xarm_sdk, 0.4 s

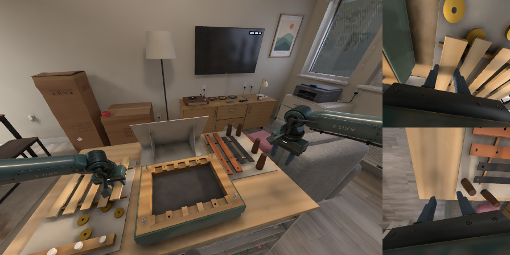R 522 -377 190, 8 -12 -99, 87 50 1, 50. L 483 335 66, 29 6 -96, -22 97 0, 35. Base. Camera 119 1 583, 86 1 -52, 1 -100 0
right.set_servo_cartesian([522.1, -377.4, 190.3, 179.2, 8.4, 119.9])
right.set_gripper_position(385)
left.set_servo_cartesian([483.0, 335.0, 66.1, -179.8, 17.1, -167.0])
left.set_gripper_position(269)
base.move(0.0, 0.0, 0.0)

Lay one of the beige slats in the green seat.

right.set_servo_cartesian([522.1, -377.4, 190.3, 179.3, 8.5, 120.0])
left.set_servo_cartesian([483.1, 335.0, 167.7, -179.8, 17.0, -167.0])
left.set_gripper_position(0)
base.move(0.0, -0.1, 0.0)
